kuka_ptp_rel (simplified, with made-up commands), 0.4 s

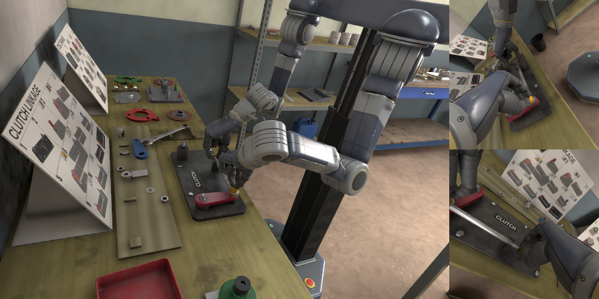R joints -14 9 -30 102 -25 -79 45, 434 0 45, 9 0 -100, 100 -2 9, 7, tips 15 29 125, 16 57 125, 6 44 68, -10 40 60, -21 39 54. L joints 34 28 -27 87 54 -110 -81, 434 184 71, 1 -2 -100, 2 100 -2, 0, tips 15 -41 123, 24 -55 126, 6 -53 122, -10 -41 60, -22 -41 54. Torso joints 659. Base. Camera 743 694 527, -38 -77 -51, -92 36 15

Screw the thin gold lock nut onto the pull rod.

R: PTP_REL {A1 0.14, A2 11.62, A3 4.80, A4 -7.82, A5 17.32, A6 -13.64, A7 -5.08}
R: GRIP(0.0)
R: SET_middle({middle_x 0.0, middle_y 0.1, middle_z -1.3})
R: SET_ring({ring_x 0.1, ring_y 0.9, ring_z -1.0})
R: SET_little({little_x -0.1, little_y 0.6, little_z -1.0})
L: GRIP(0.3)
